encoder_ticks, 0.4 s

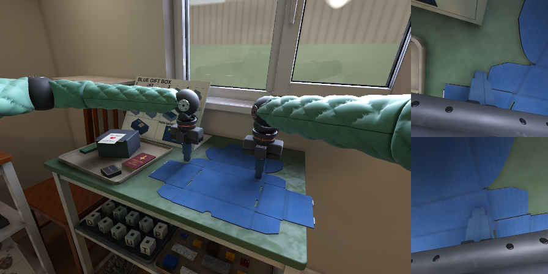R joints 100 44 -107 91 96 -79 39, 863 -271 775, 0 0 -100, 11 -99 0, 0. L joints 89 24 -91 90 88 -88 72, 831 -8 772, 1 0 -100, 11 -99 0, 0. Torso joints 464. Base. Camera 306 -401 1121, 80 48 -37, 52 -85 2
3187,2549,829,3082,3146,1144,2490,0,3058,2324,1013,3068,3049,1044,2864,0,464,0,0,2048

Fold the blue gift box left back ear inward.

3183,2548,828,3079,3146,1146,2488,0,3060,2313,1011,3057,3052,1044,2865,1,460,0,0,2048
